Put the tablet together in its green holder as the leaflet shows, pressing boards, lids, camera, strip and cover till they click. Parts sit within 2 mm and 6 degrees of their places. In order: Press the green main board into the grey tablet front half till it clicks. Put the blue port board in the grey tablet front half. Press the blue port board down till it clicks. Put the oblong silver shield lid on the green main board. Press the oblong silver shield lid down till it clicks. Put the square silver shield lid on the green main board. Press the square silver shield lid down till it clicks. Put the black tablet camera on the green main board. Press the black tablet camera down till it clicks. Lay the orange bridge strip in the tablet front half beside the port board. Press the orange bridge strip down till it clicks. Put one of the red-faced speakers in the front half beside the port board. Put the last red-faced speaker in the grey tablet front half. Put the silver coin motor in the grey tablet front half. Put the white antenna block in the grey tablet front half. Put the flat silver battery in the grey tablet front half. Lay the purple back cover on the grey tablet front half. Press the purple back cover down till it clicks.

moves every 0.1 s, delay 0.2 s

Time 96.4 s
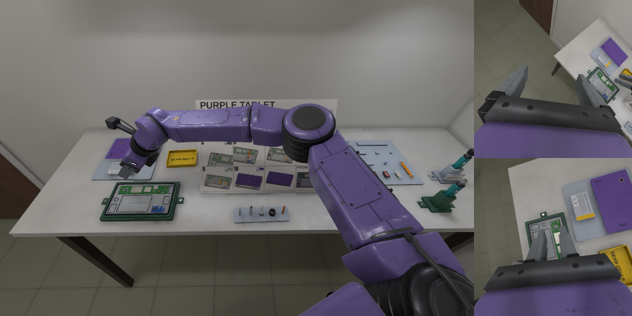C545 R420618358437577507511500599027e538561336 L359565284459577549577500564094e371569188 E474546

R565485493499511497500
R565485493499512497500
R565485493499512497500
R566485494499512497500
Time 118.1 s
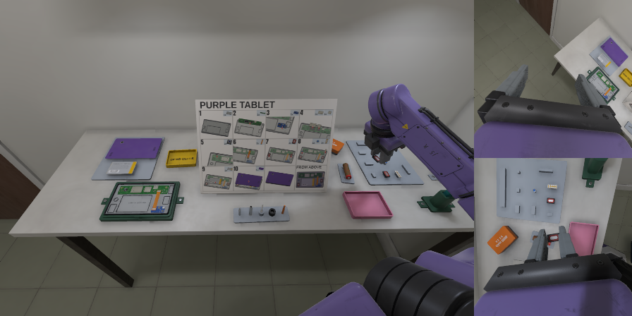C545 R602617369538591515536501407025e618591289 L359565284459577549577500564094e371569188 E474546

R457486482499477500500
R457486481500477500500
R457487482500477500500
R457489483500477500500
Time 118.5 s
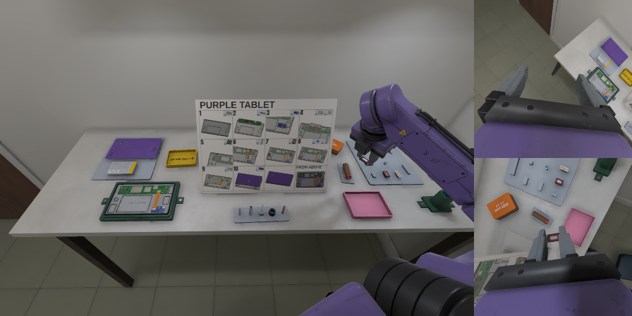C545 R587611362533591525560500420025e618591287 L359565284459577549577500564094e371569188 E474546

R456490485499476500500
R456492486499476501500
R455495487499476501500
R455497488500477501500
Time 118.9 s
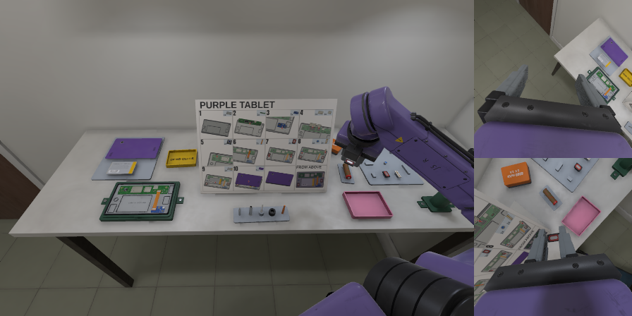C545 R572607357525591533581500441025e618590289 L359565284459577549577500564094e371569188 E474546

R455499489500477500500
R455500489500477500500
R455500490500477501500
R454500490500477501500
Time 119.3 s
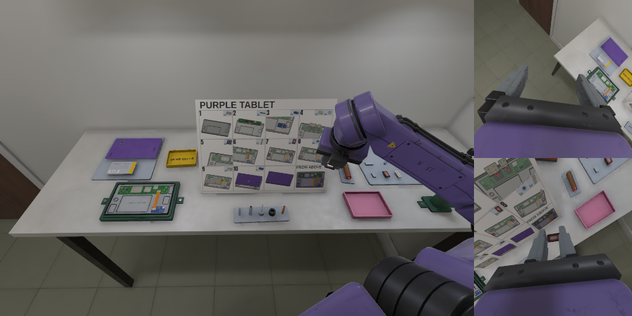C545 R556606352515591538594499465025e616587294 L359565284459577549577500564094e371569188 E474546

R454500490500477501500
R454500490499476501500
R454500491499476501500
R454500492500476501500
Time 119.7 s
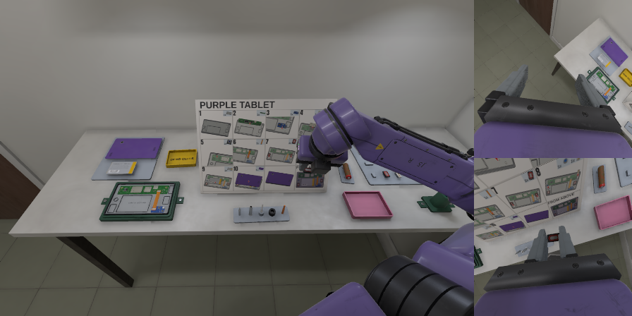C545 R540606349503591541600499493025e614580301 L359565284459577549577500564094e371569188 E474546

R454500494500477501500
R453500495500477501500
R453500496499477501500
R453500497500477501500
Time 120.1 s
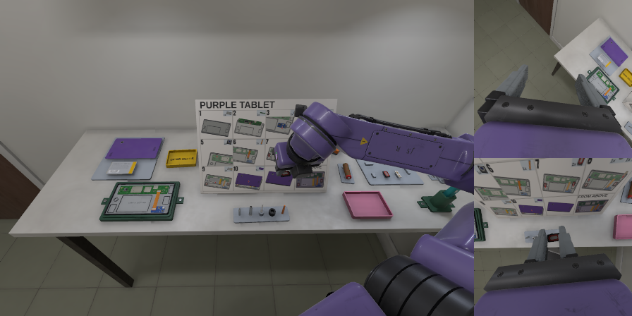C545 R523606347492591540598499522025e609567307 L359565284459577549577500564094e371569188 E474546

R453500497500477501500
R453500497500476501500
R453500497499476501500
R453501498500476501500
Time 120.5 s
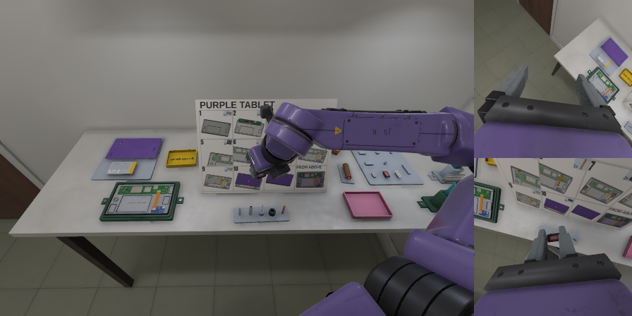C545 R507607345481592536588499548025e600555314 L359565284459577549577500564094e371569188 E474546

R453503499500477501500
R453505500500477501500
R453507501500477501500
R453509502500477501500
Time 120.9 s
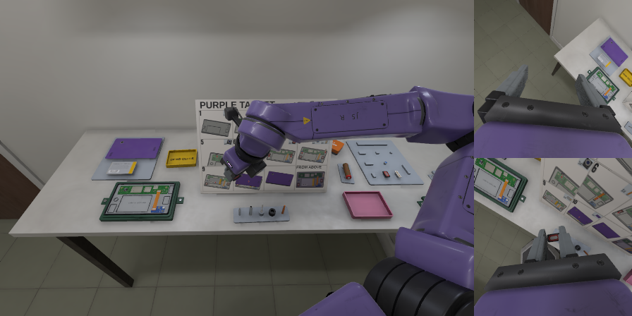C545 R490607345472592529571499571025e589549321 L359565284459577549577500564094e371569188 E474546

R453512504500477501500
R453514505500477501500
R453515505500477501500
R453515506500477501500
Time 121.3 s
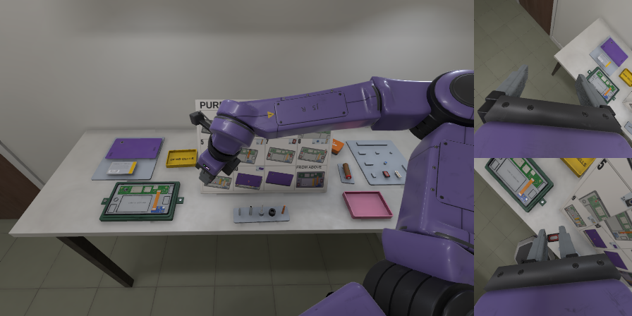C545 R474611345465592519548500588025e575547328 L359565284459577549577500564094e371569188 E474546

R453515506500477501500
R453516506500477501500
R453519506500477501500
R455523506500478501500
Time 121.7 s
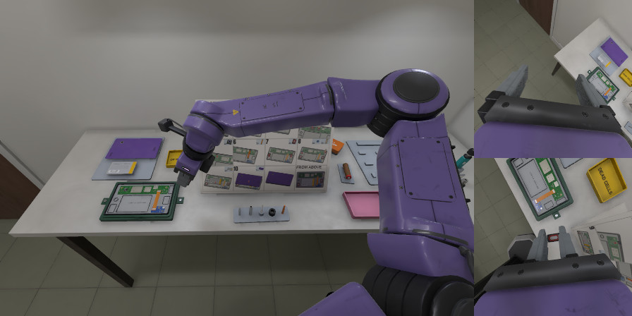C545 R457617347461592508521500598025e560550333 L359565284459577549577500564094e371569188 E474546

R462532506500484501500
R471542505500491501500
R479549505
R484549505501499501500
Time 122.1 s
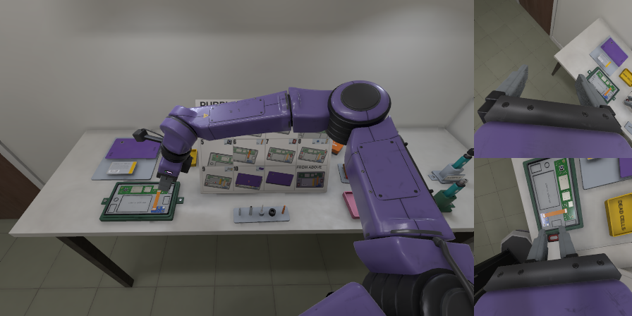C545 R443627349460592499500501600025e546558336 L359565284459577549577500564094e371569188 E474546

R490538504
R495525503
hold
hold
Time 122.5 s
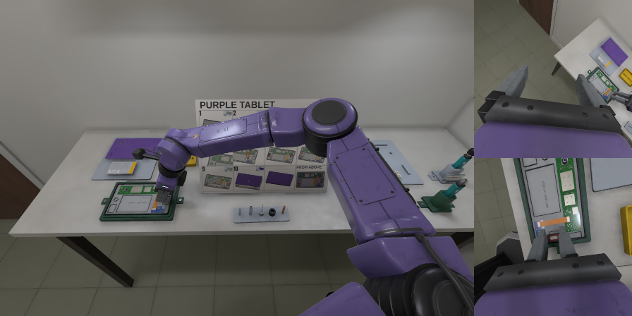C545 R439642350460591499499500600025e540566337 L359565284459577549577500564094e371569188 E474546

R501501500
hold
hold
hold
hold
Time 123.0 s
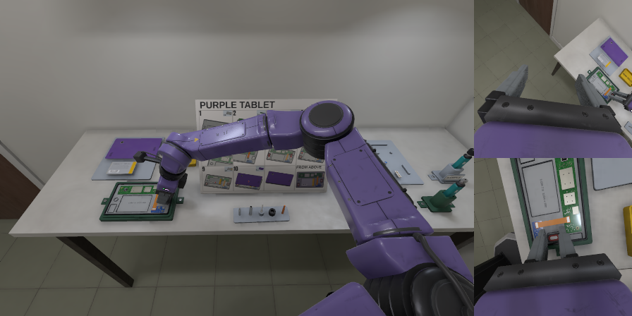C545 R439643350459591499499500600025e540566337 L359565284459577549577500564094e371569188 E474546

R500502501
R500505501
R500506501
R500505500
hold
R501501500500500500510
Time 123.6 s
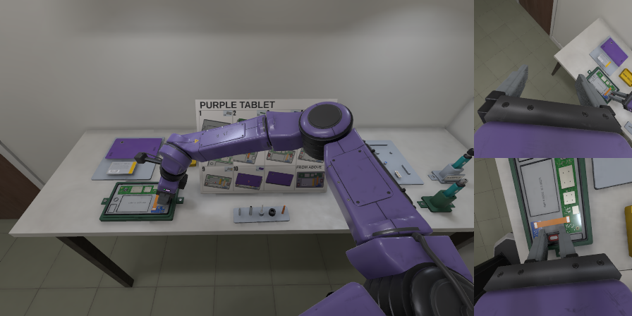C545 R439644350459591499499500600025e540567338 L359565284459577549577500564094e371569188 E474546

R501500500500500500504
hold
R500500500
hold
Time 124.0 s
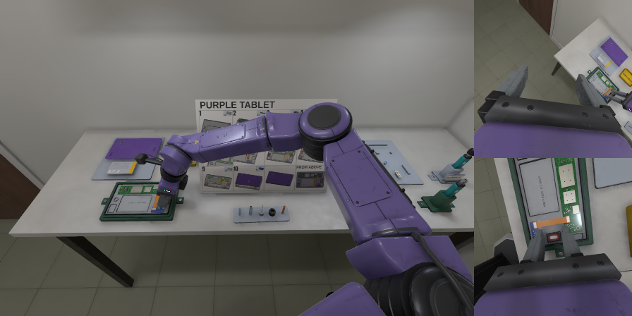C545 R439645350459591499499500600029e540567338 L359565284459577549577500564094e371569188 E474546

R500497500
R500493500
R500489500
R500488500500500500512
R500491500
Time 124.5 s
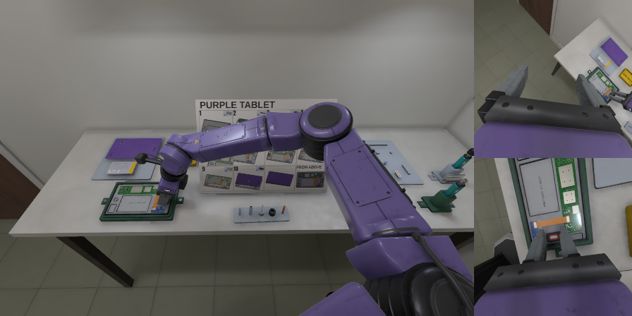C545 R439644351459591499499500600029e540567337 L359565284459577549577500564094e371569188 E474546

hold
hold
hold
hold
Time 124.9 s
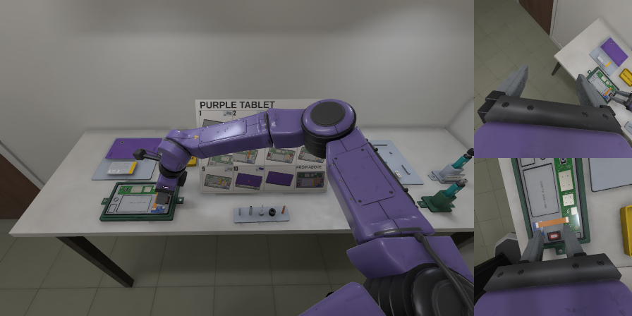C545 R439641351459591499499500600041e540565337 L359565284459577549577500564094e371569188 E474546

R508478500500504501500
R517456500500509501500
R528442501501514501500
R536445500500517501500
R542456501500520501500
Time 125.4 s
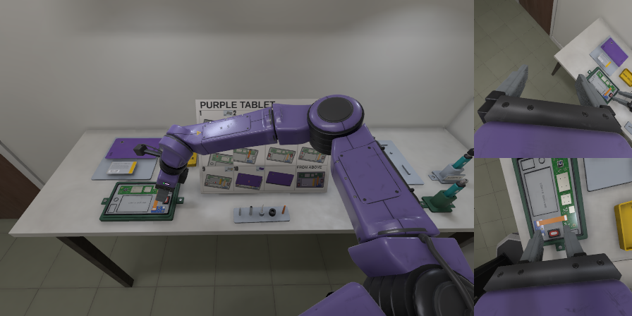C545 R442632351459591502505500600041e547558336 L359565284459577549577500564094e371569188 E474546

R546467502500522501500
R548476502500523500500
R548481502500524500500
R549484502500524501500
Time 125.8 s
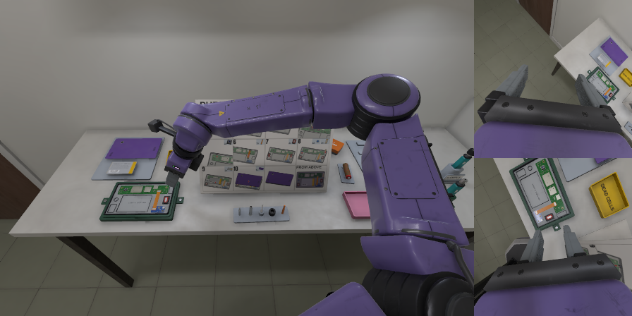C545 R457616351459590513530500596041e563550333 L359565284459577549577500564094e371569188 E474546

R549485502501524501500
R550486502501524501500
R549486503500524500500
R549488503500524500500
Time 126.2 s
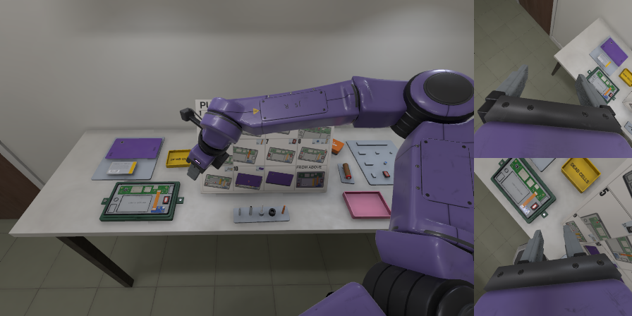C545 R474610352463589525556500583041e579548327 L359565284459577549577500564094e371569188 E474546

R550490504500524500500
R550493504501524500500
R550495505501524500500
R550498506501524500500
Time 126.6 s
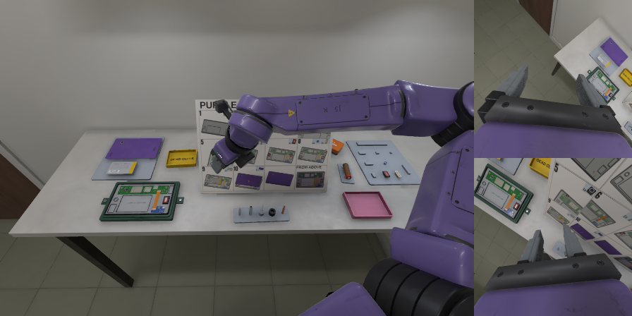C545 R492606353471589535577500563041e592550319 L359565284459577549577500564094e371569188 E474546

R550499506501524500500
R550500506501524500500
R550500506501524499500
R550500506501524499500
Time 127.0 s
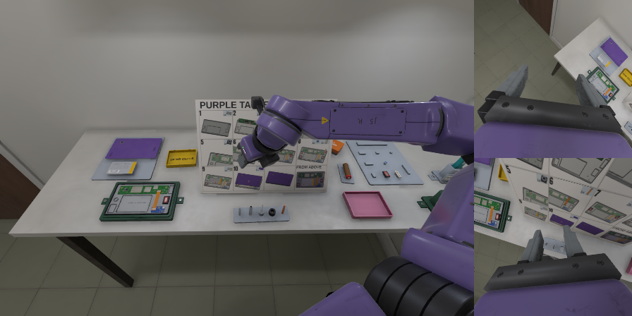C545 R509605355481588543592500539041e603558312 L359565284459577549577500564094e371569188 E474546

R550500506501524499500
R550500506501524500500
R551501506501525500500
R551500506501525499500
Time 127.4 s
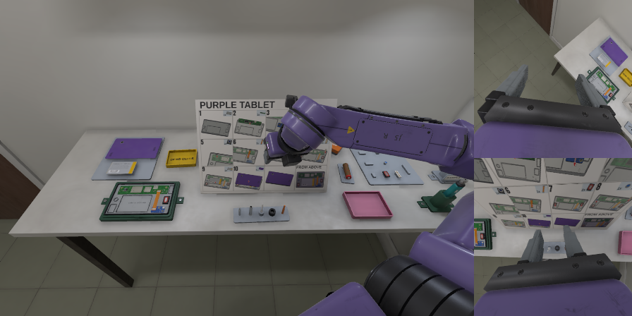C545 R527605357495588548599500511041e611569306 L359565284459577549577500564094e371569188 E474546

R550501507501525499500
R550500508501524498500
R550500508501524498500e506520485
R551500508501524498500e505515485
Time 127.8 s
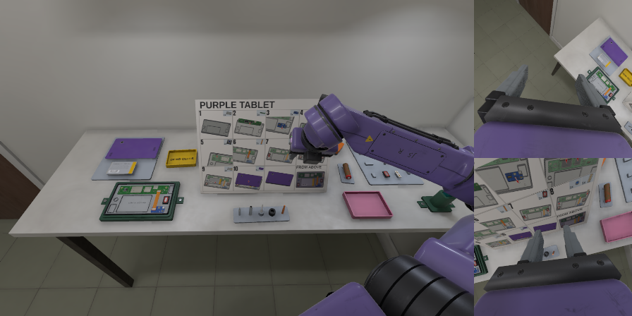C545 R545605359509587548598501481041e614582300 L359565284459577549577500564094e371569188 E474546

R551500508502525499500
R550500508502524499500
R550501509501524499500
R550502509501524498500
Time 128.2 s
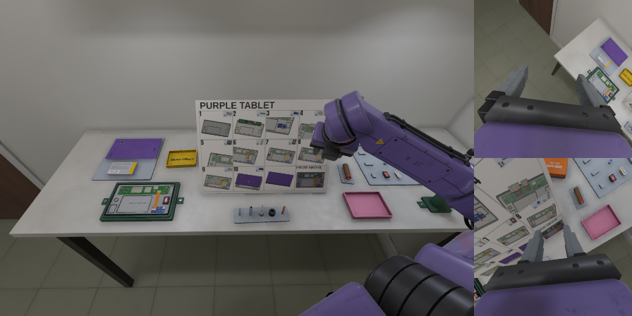C545 R562605362523586545589501454041e616589294 L359565284459577549577500564094e371569188 E474546

R550504509501525498500
R550507509501525498500
R549509509501524498500
R549512510500524498500
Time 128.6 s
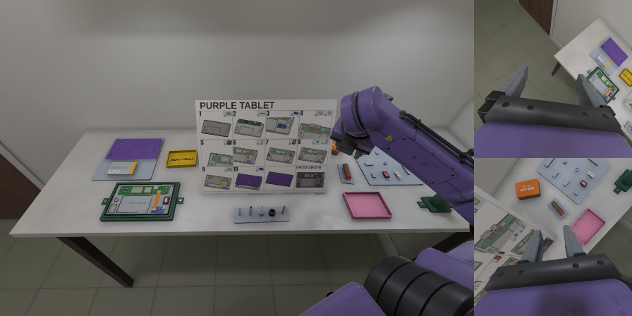C545 R580606365536585538572500430041e617590291 L359565284459577549577500564094e371569188 E474546

R548514511500524498500
R548515511501524498500
R548516511501524498500
R548516510501524498500
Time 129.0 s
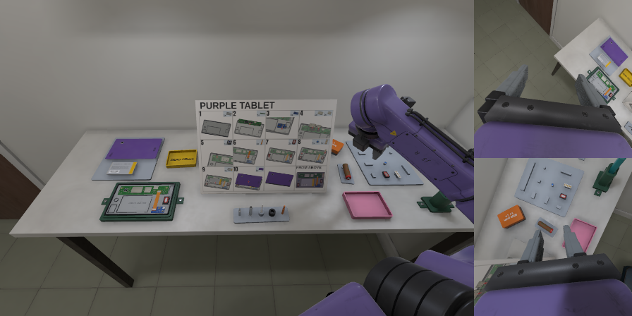C545 R597611369547585525548500412041e617590290 L359565284459577549577500564094e371569188 E474546

R547517511501523499500
R547518511501523499500
R546522511501522498500
R539531509500517498500
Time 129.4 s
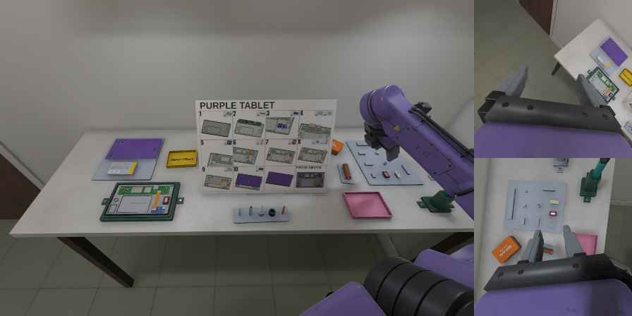C545 R614617373553584511521500402041e617590292 L359565284459577549577500564094e371569188 E474546

R530542508500510499500
R522549507
R516550506501501500500
R510539504
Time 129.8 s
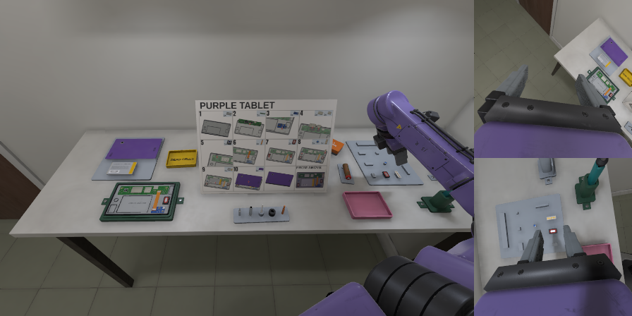C545 R627628376556583501502499400041e615591294 L359565284459577549577500564094e371569188 E474546

R504525502
hold
R499504500500500500500
hold
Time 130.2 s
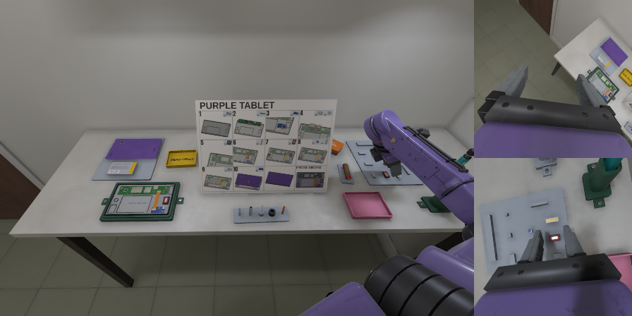C545 R630641377556583501501500400041e615594294 L359565284459577549577500564094e371569188 E474546

R500500500
hold
hold
R500504500500500500493
R500509500
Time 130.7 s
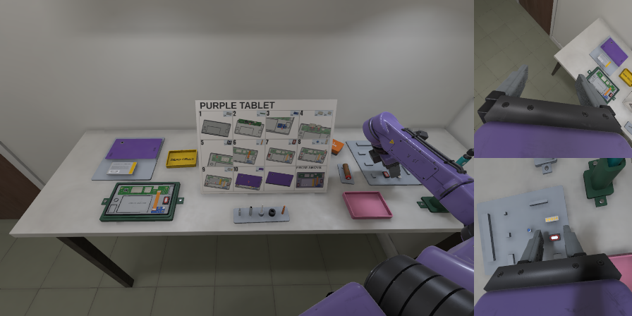C545 R630642377556583501501500400041e615594294 L359565284459577549577500564094e371569188 E474546

R501511500
R501510500
R500506500
hold
